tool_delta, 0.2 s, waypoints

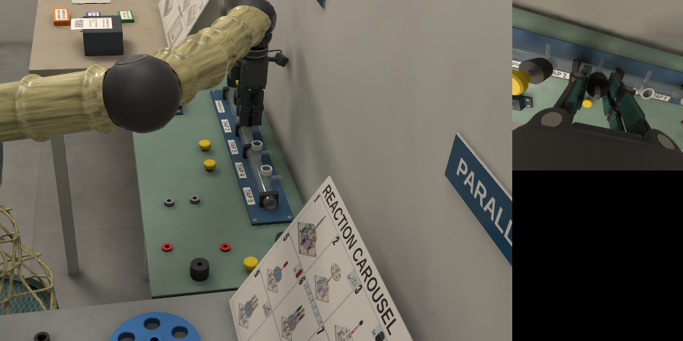R 35 783 1333, 0 100 1, 16 1 -99, 30. Camera 881, 4 58 82, 100 -7 0

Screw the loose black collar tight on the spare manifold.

R499500500500499552495
